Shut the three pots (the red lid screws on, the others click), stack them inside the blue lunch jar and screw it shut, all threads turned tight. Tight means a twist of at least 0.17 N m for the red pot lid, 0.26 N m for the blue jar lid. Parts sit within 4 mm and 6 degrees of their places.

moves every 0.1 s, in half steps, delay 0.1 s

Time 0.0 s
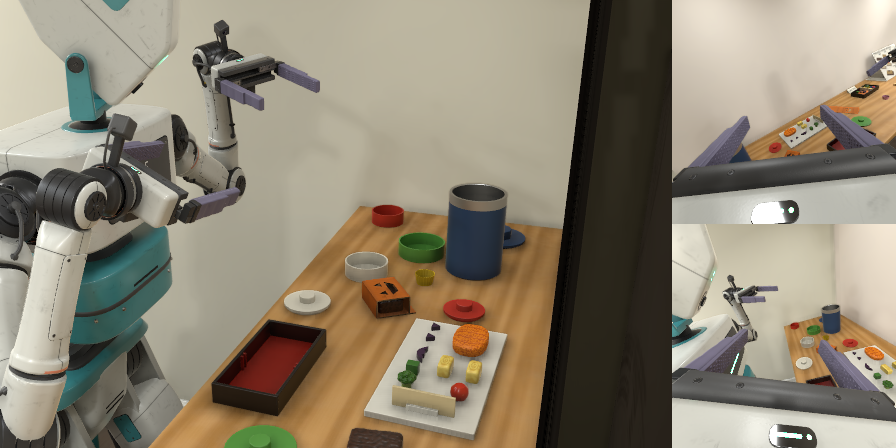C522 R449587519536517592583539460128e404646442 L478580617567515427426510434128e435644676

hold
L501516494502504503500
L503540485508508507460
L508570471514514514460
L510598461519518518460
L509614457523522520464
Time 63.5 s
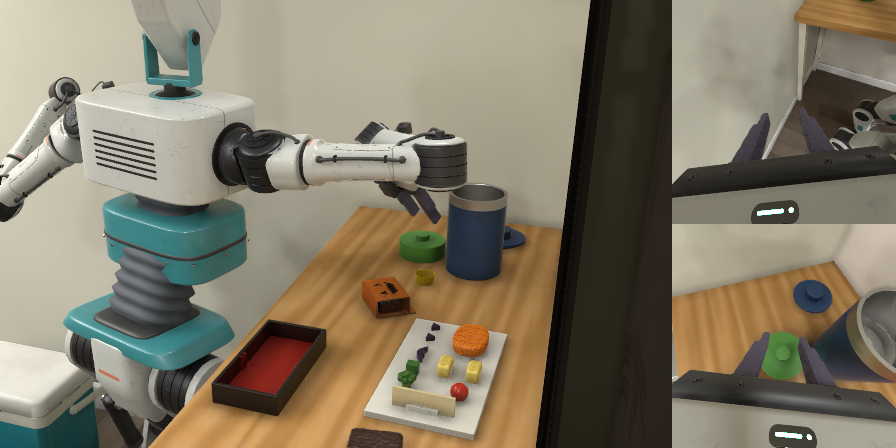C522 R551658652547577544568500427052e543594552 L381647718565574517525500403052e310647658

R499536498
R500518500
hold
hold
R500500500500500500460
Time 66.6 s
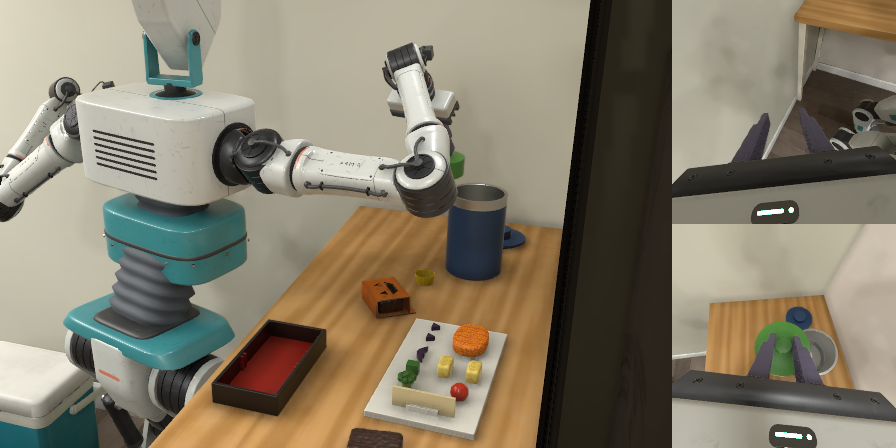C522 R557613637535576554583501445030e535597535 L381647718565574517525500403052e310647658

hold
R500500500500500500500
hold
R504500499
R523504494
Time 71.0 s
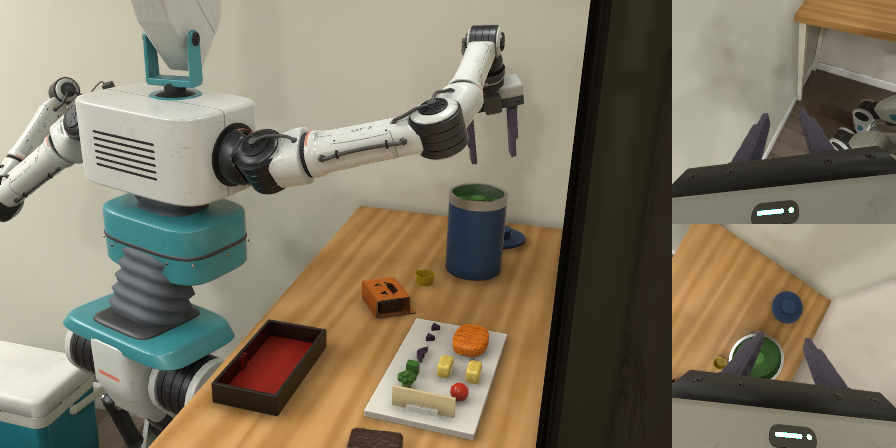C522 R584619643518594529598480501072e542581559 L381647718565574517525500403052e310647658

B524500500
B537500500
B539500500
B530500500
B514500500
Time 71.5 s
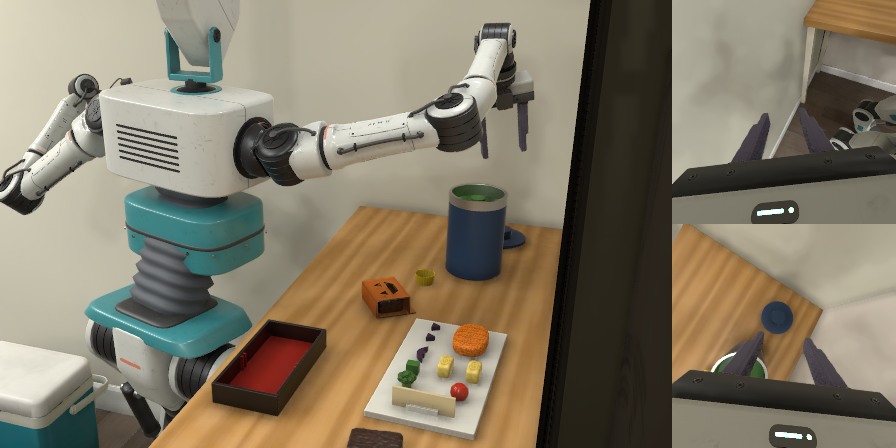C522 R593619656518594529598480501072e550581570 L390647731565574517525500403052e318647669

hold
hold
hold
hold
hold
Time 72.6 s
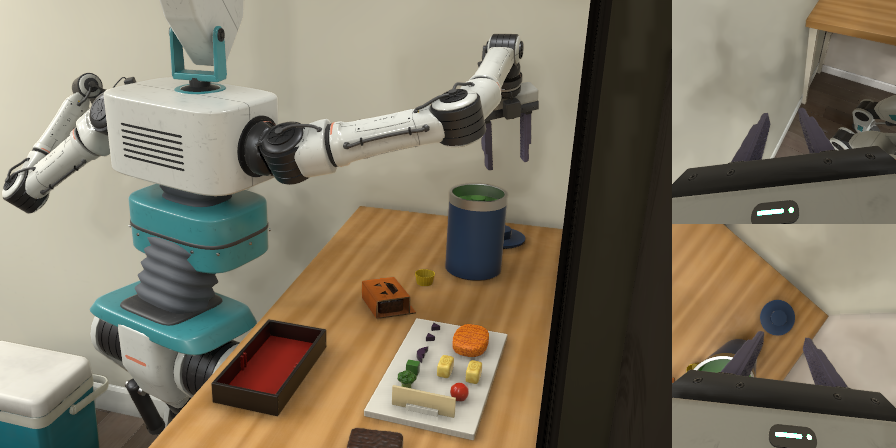C522 R595630660513597521596483520072e554582581 L391647732565574517525500403052e320647672

R523612533473448508500
R518592526479456509500
R513568520485468507500
R507536512492482503500
hold
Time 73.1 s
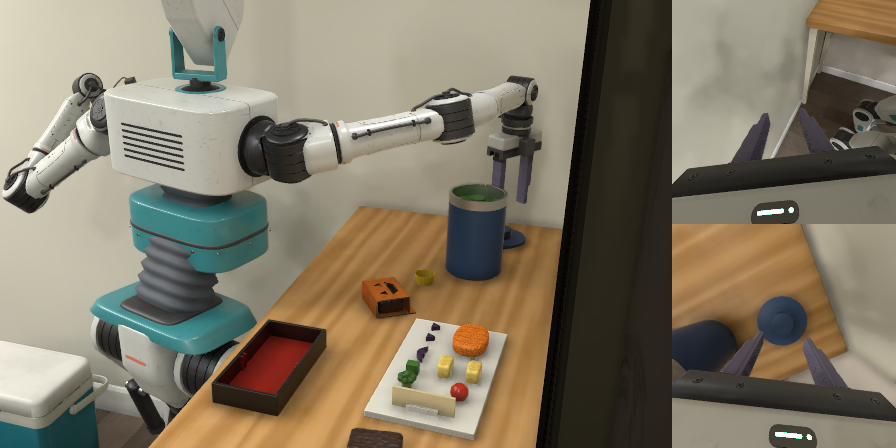C522 R601657668499600501580500560072e554589608 L391647732565574517525500403052e320647672

hold
hold
hold
hold
R490520503
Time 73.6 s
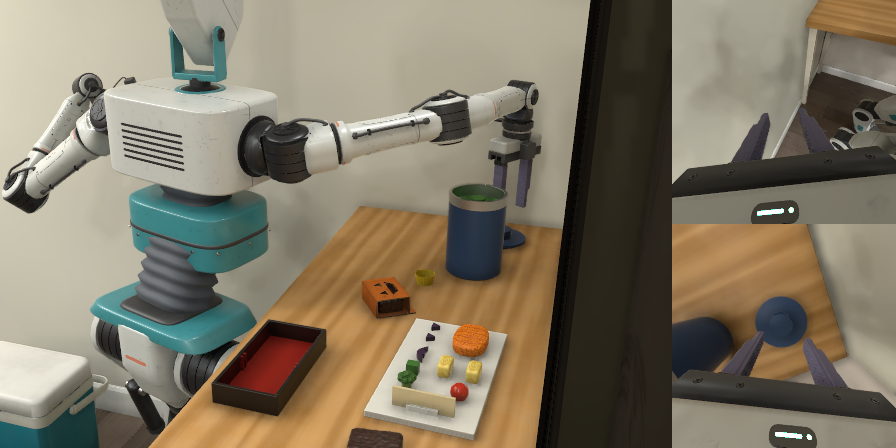C522 R601658668499600500578500563072e553590610 L391647732565574517525500403052e320647672

R481542508
R481560508499500498500
R487564506
R494554502e500514500
R498536501
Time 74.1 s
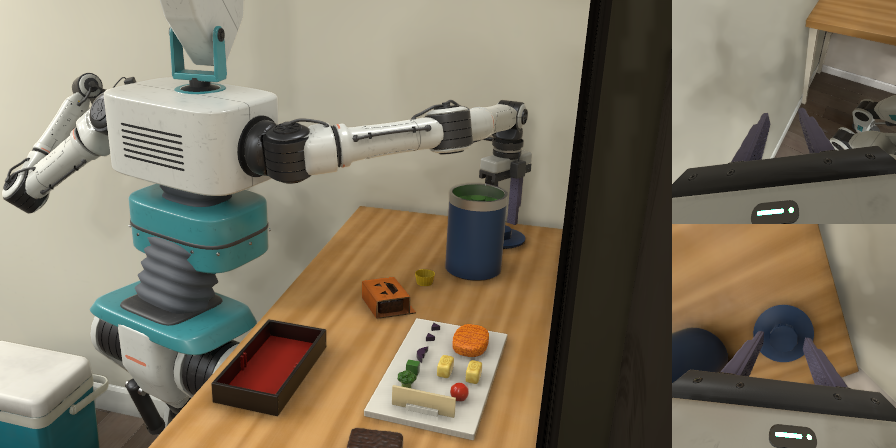C522 R597671670500600500578500563072e554595609 L391647732565574517525500403052e320647672

R500516500
hold
R500500500
R500500500500500500460
R500500500500500500460
R500500500500500500460
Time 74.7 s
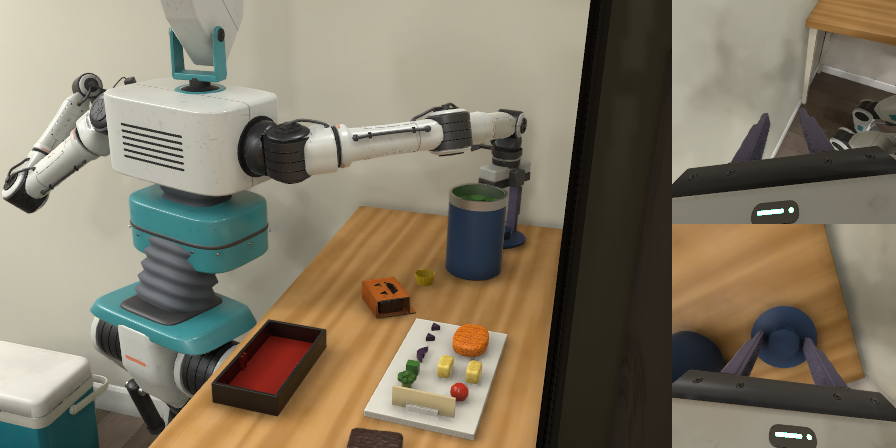C522 R597675670500600500578500563072e554596609 L391647732565574517525500403052e320647672

hold
R500500500500500500460
R500500500500500500490
R500500500500500500490
R500500500500500500490
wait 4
R500478500
R500454500
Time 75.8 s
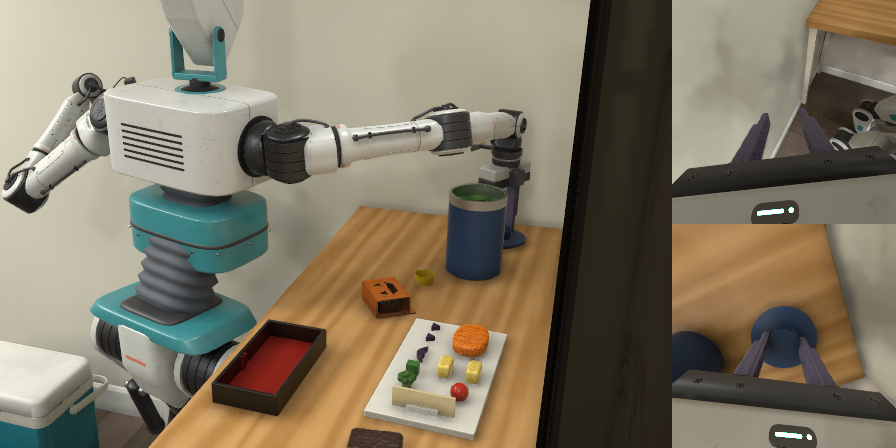C522 R597674669500600500578500563052e554596609 L391647732565574517525500403052e320647672

R500422500
R500398500500498500500
R498380497500496500500
R495374494500494500500
R493374488500488500500
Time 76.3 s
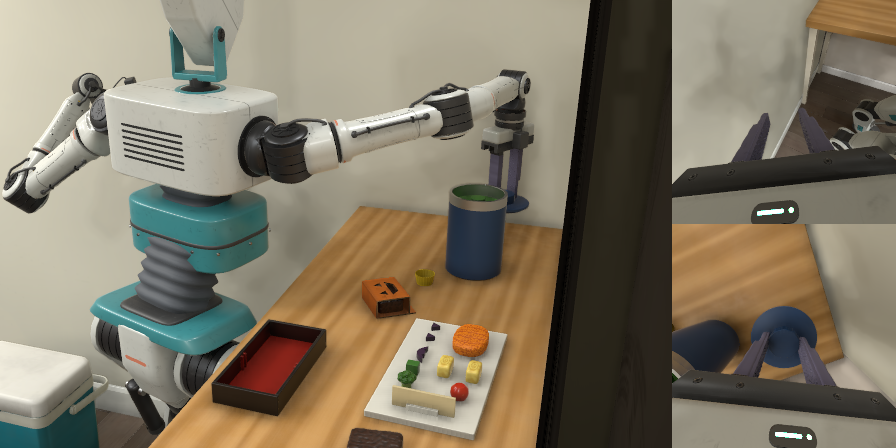C522 R597649669500600500577500564052e553587608 L391647732565574517525500403052e320647672

R491376479500478500500
R482388461500462500500
R472408443498444501500
R466450428498428501500e504482418
R462490423498422501500
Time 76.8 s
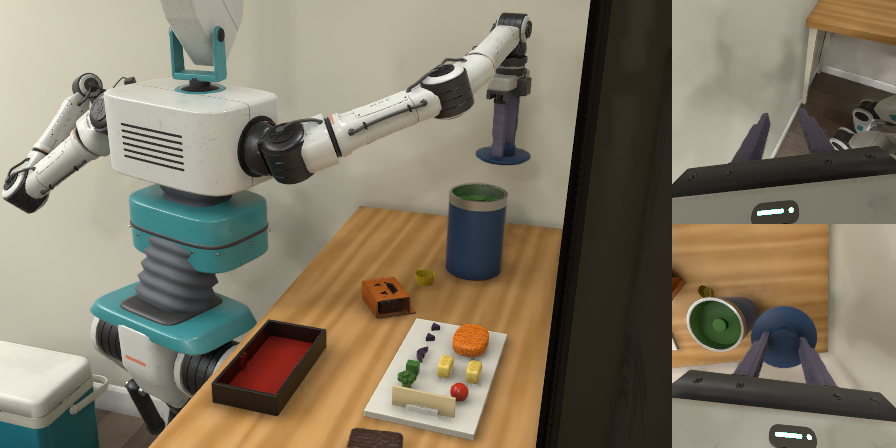C522 R592620659500600501549499587052e551575601 L391647732565574517525500403052e320647672

R465508433498434501500
R474508451500450503500
R486504476500472503500
hold
R500502500
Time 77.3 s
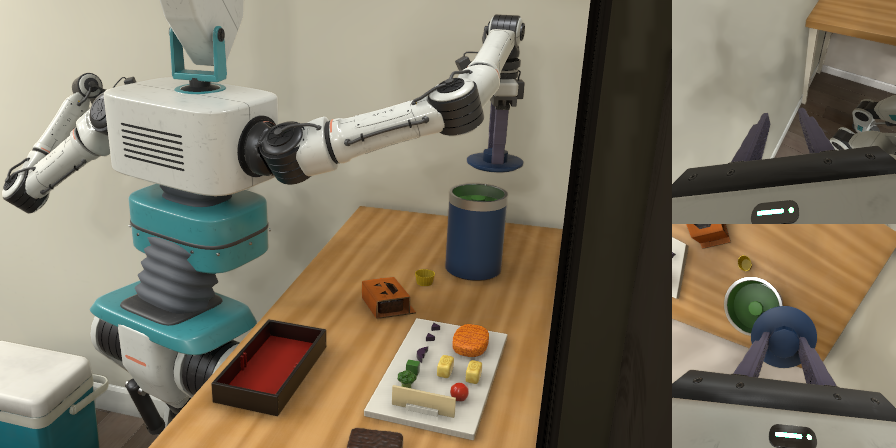C522 R585621646500600500505500600052e553577582 L391647732565574517525500403052e320647672

hold
R500500500
hold
R491502489
R478506469
R467512449
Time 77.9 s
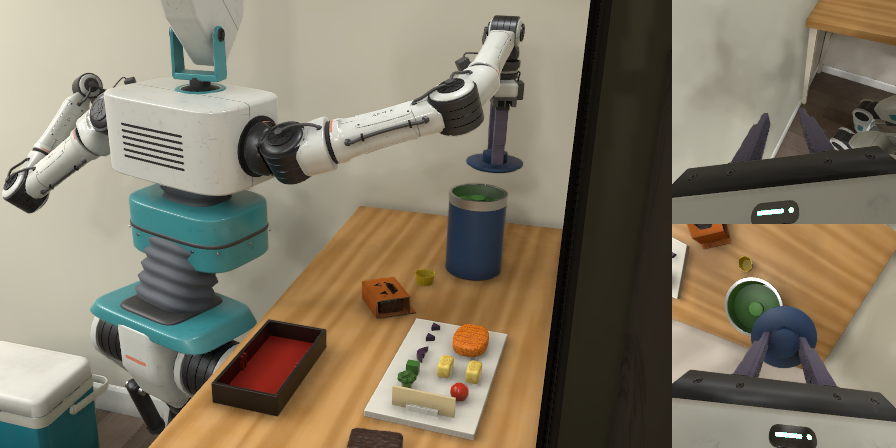C522 R585621645500600500505500600052e553578581 L391647732565574517525500403052e320647672

R459518435
R462524439
R470532452
R480534472
R491530489
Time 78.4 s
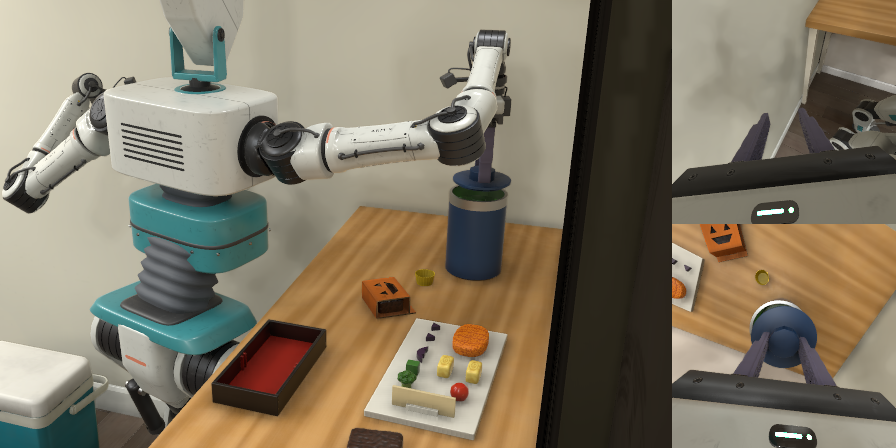C522 R576627630500600501505499600052e551587564 L391647732565574517525500403052e320647672

R499522498500524500500
R500512500500568500500
R500512500500600500500e497498492
R500512500500610500500
R500512500500610500500
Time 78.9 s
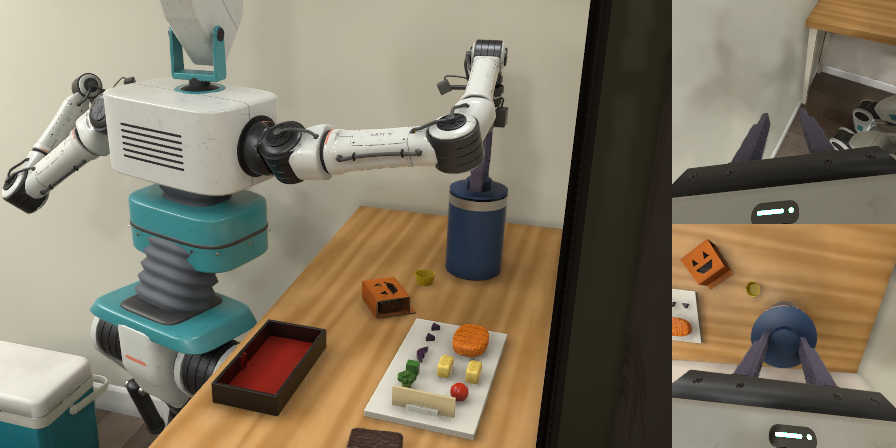C522 R574630629500600500547500588052e550588562 L391647732565574517525500403052e320647672

R500512500500610500500
R500512500500610500500
R500512500500610500500
R500512500500612500500e498502494
R500512500500612500500e497498492
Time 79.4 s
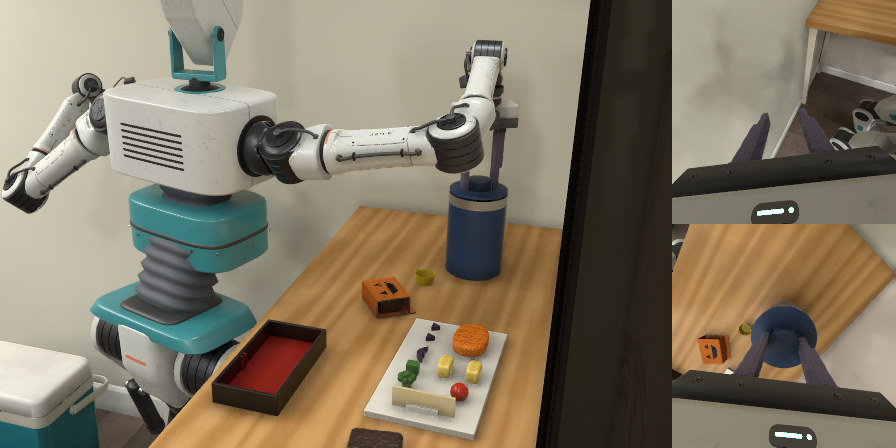C522 R574631629500600500600500506052e550588562 L391647732565574517525500403052e320647672

R500512500500610500500e498500494
R500512500500610500500e498502494
R500512500500610500500
R498512501500610500500
R498512501500612500500
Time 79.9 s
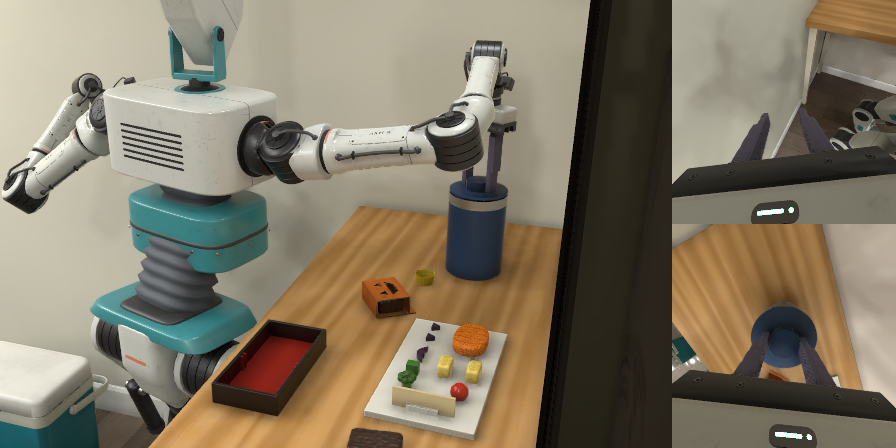C522 R574631629500600500556500417052e550587562 L391647732565574517525500403052e320647672

R498512501500612500500
R498512501500610500500
R498512501500610500500e497498492
R498512501500610500500
R498512501500610500500
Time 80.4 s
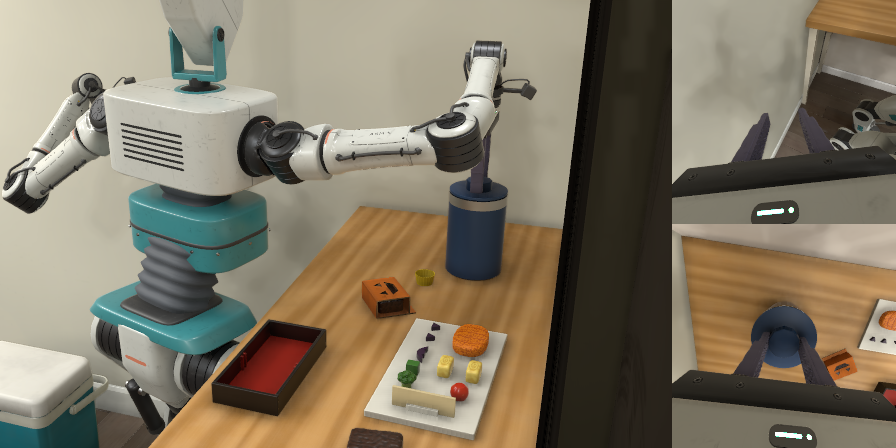C522 R574631629500600500458500409052e550587562 L391647732565574517525500403052e320647672

R500512500500610500500
R500514500500612500500
R498512501500586500500
R498512501500542500500
hold
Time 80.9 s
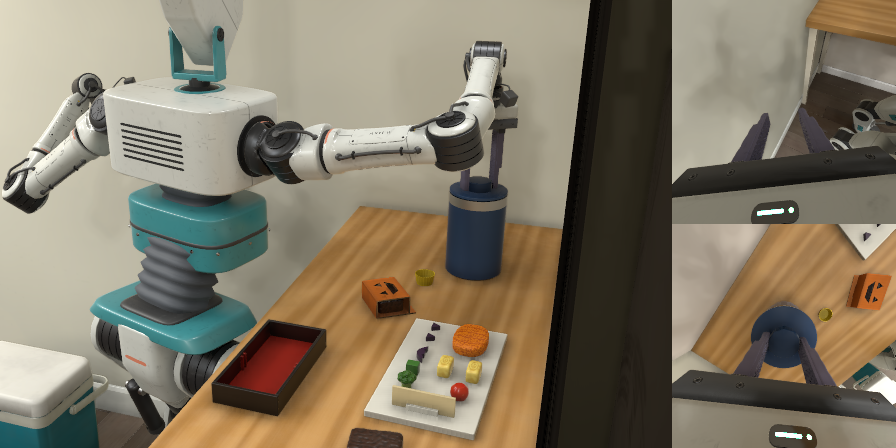C522 R574631629500600500401500483052e550587562 L391647732565574517525500403052e320647672

hold
R500506500
R500502500500500500512
hold
hold
R498500501
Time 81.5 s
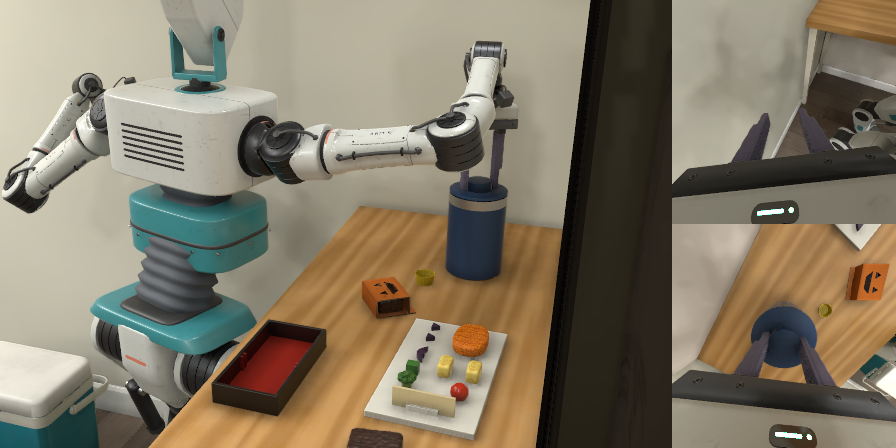C522 R574631629500600500401500488052e550587562 L391647732565574517525500403052e320647672

hold
R500500500
hold
hold
R502498499500456500500e498494497
R502496499500412500500
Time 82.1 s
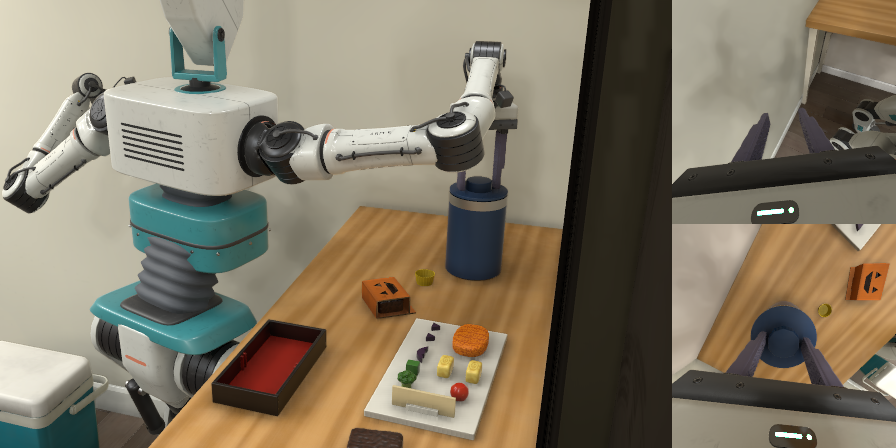C522 R574631629500600500401500484064e550587562 L391647732565574517525500403052e320647672

R500496500500396500500
R500498500500396500500
R500500500500396500500
R500500500500396500500
R500502500500394500500e499496498
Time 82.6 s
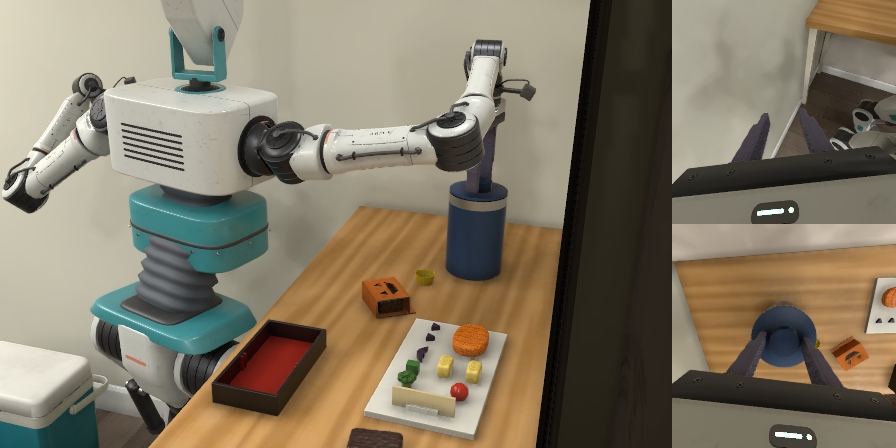C522 R574630629500600500458500409064e550587562 L391647732565574517525500403052e320647672

R500502500500394500500
R500500500500396500500
R500500500500396500500
R500500500500394500500
R500500500500394500500
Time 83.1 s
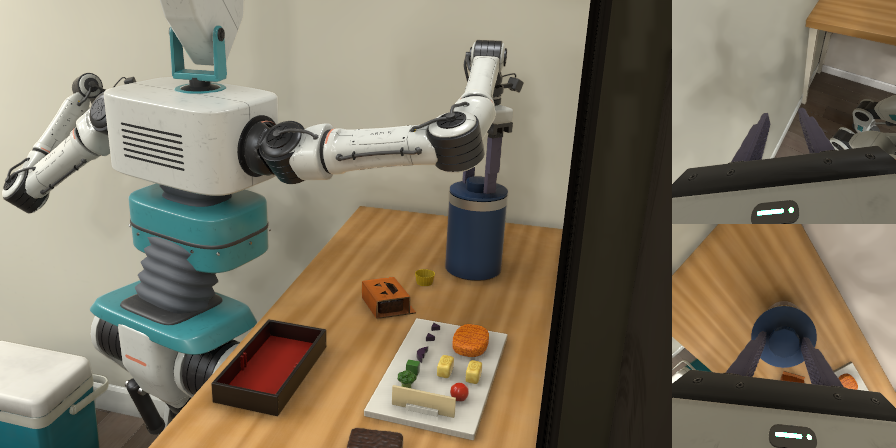C522 R574631629500600500552500415064e550587562 L391647732565574517525500403052e320647672

R500502500500396500500e499498498
R500502500500396500500
R500500500500394500500
R500500500500394500500
R500500500500396500500
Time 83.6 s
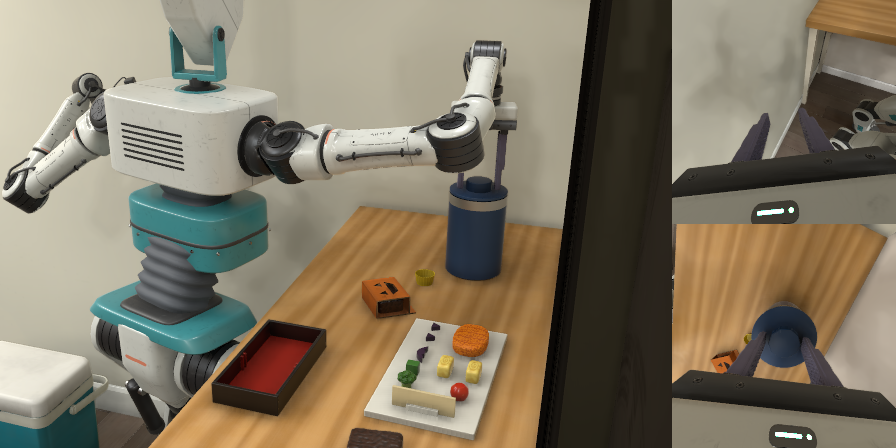C522 R574631629500600500600500497064e550588562 L391647732565574517525500403052e320647672

R500500500500404500460
R500500500500440500460e499498498
R500500500500478500460
R500500500500496500460
R500500500500500500490
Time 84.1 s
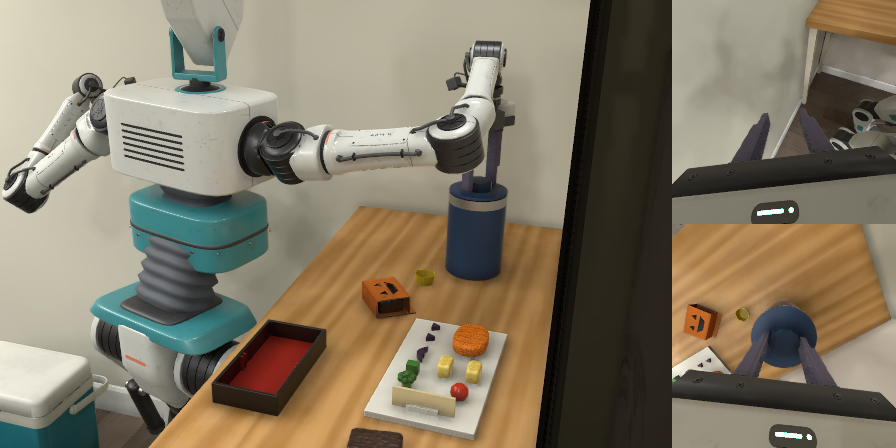C522 R574631629500600500586500552052e550588562 L391647732565574517525500403052e320647672

R500500500500500500490
R500500500500500500490
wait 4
R500506500500542500500
R500512500500582500500
R500514500500598500500
R500514500500598500500e498500494
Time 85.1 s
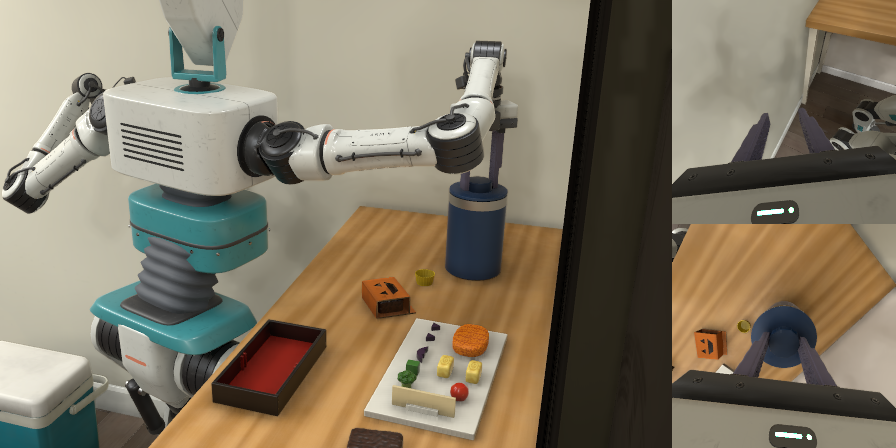C522 R574631629500600500599500515052e550588562 L391647732565574517525500403052e320647672

R500514500500598500500e497498492
R500514500500600500500
R500514500500600500500
R500514500500598500500
R500514500500598500500
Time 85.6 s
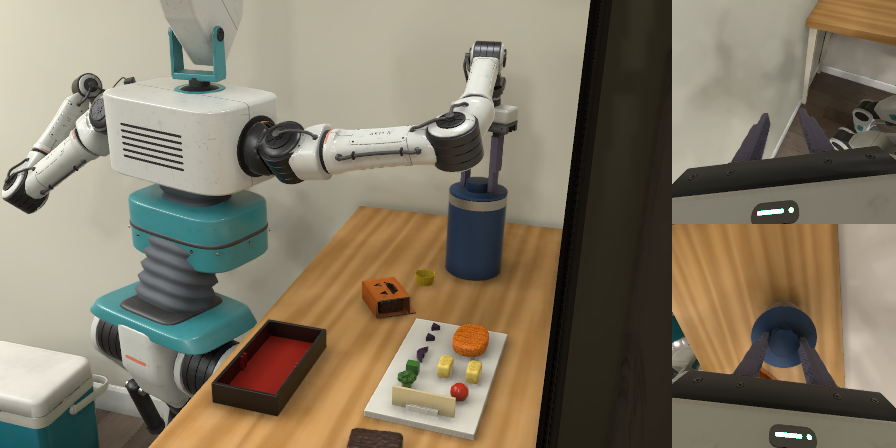C522 R574631629500600500572500430052e550588562 L391647732565574517525500403052e320647672

R502514499500600500500
R502514499500600500500
R502514499500598500500e497498492
R502514499500598500500
R500514500500592500500
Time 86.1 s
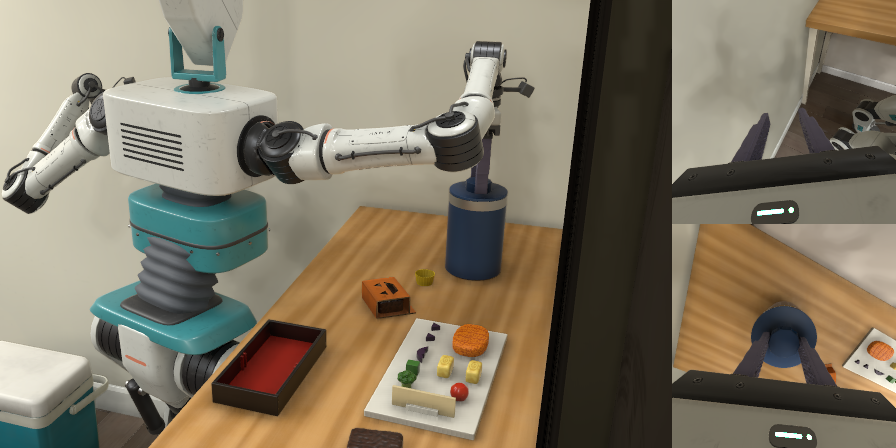C522 R574631629500600500488500401052e550587562 L390647732565574517525500403052e320647672

R502520499500558500500
R502526499500528500500
R502532499500542500500
R502538499500570500500
R502538499500584500500
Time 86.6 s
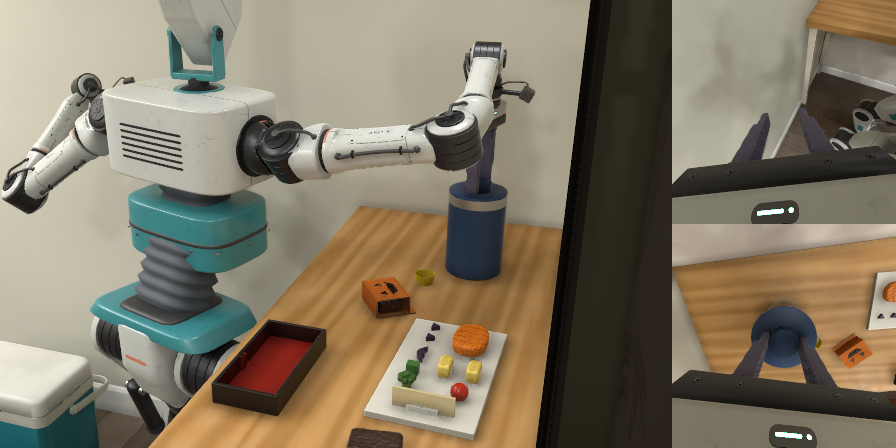C522 R574631629500600500439500421052e550587562 L390647732565574517525500403052e320647672

R502538499500586500500
R500538497500588500500e495510484
R500538497500584500500
R502538499500554500500
hold
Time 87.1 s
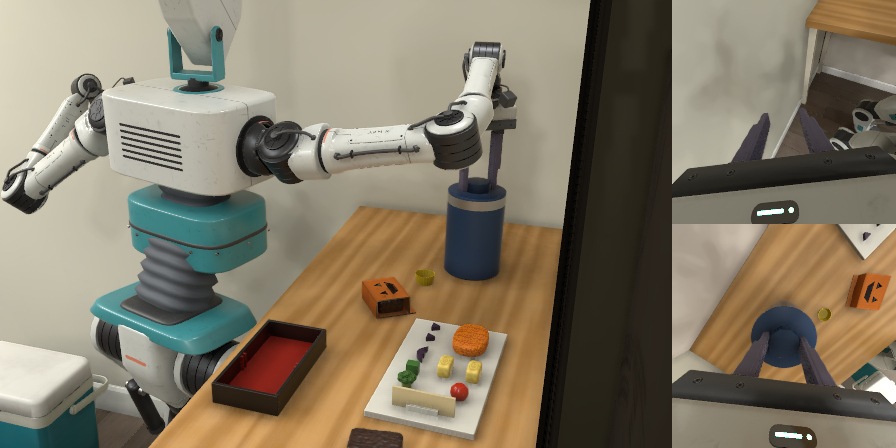C522 R573631629500600500402500482052e550587562 L390647732565574517525500403052e320648672

R506538498500510500500
hold
hold
R504520499500506500500
R500504500500504500500
R500500500
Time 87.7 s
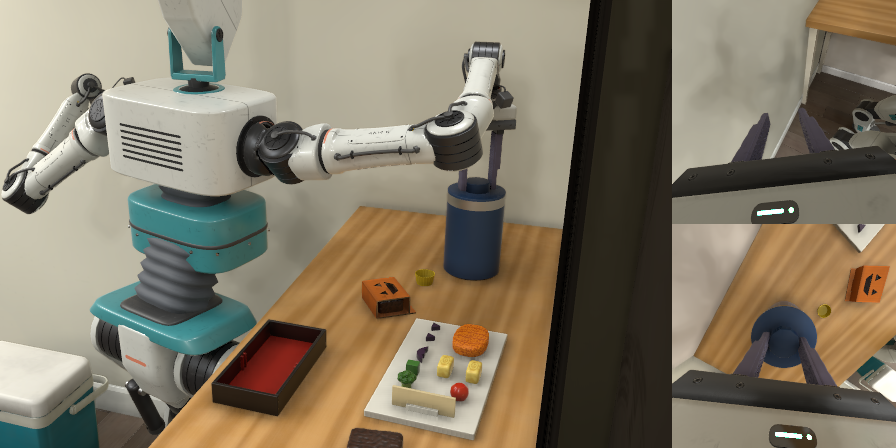C522 R573631629500600500401500485052e550587562 L390647732565574517525500403052e320648672

R500500500500502500520
hold
hold
hold
hold
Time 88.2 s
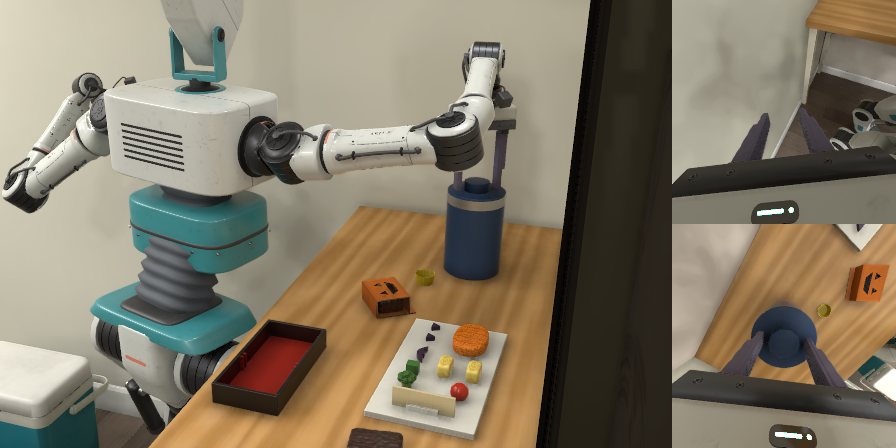C522 R573631629500600500401500486072e550587562 L391647732565574517525500403052e320647672

hold
R500482500
R496462498500500497528
R474444490506500488500
R451436480508500478500
R443448476510500474500
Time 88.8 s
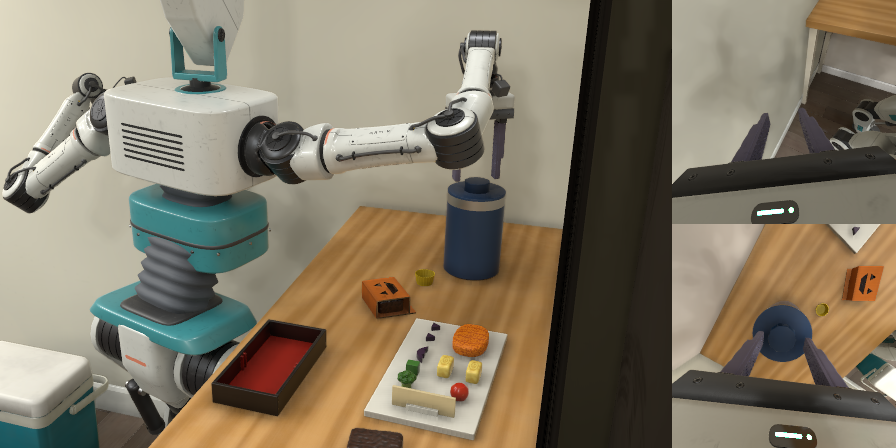C522 R571624628504600502401504486072e549586561 L391647732565574517525500403052e320647672

R450470479508500478500
R470488488506500488500
R489498496
hold
hold
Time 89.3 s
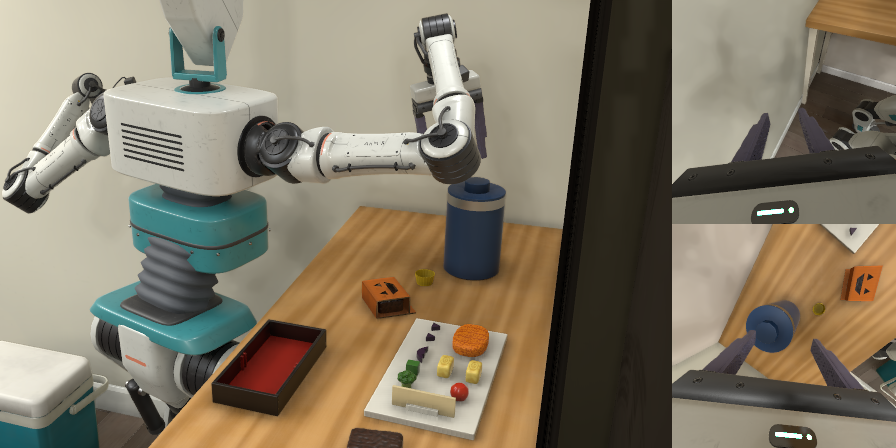C522 R561616624520598509403521487100e547590554 L391647732565574517525500403052e320647672

hold
hold
hold
hold
hold
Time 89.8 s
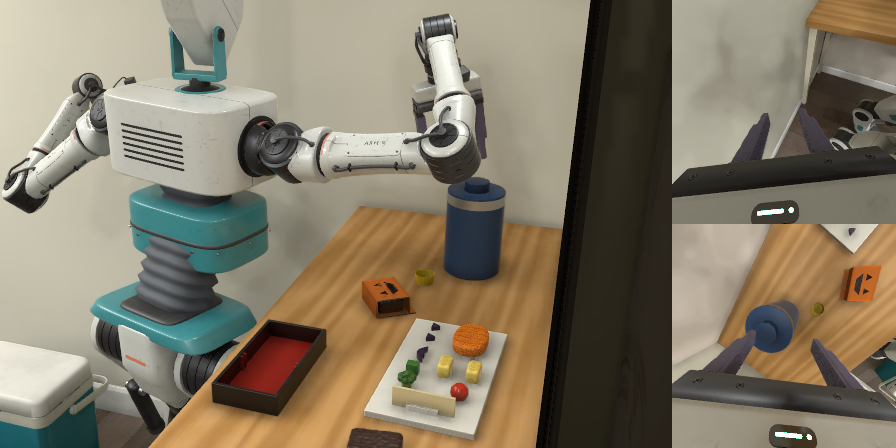C522 R561616624519598508403520487100e547590554 L391647732565574517525500403052e320647672

hold
hold
hold
hold
hold
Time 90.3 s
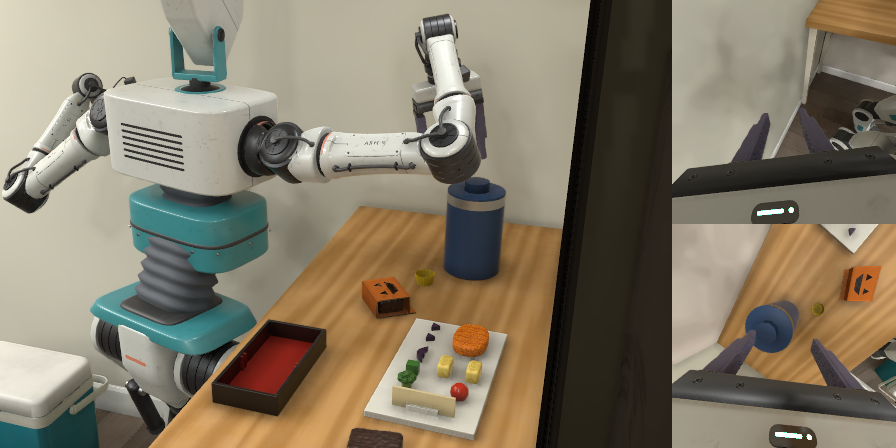C522 R561616624519598508403520487100e547590554 L391647732565574517525500403052e320647672

done
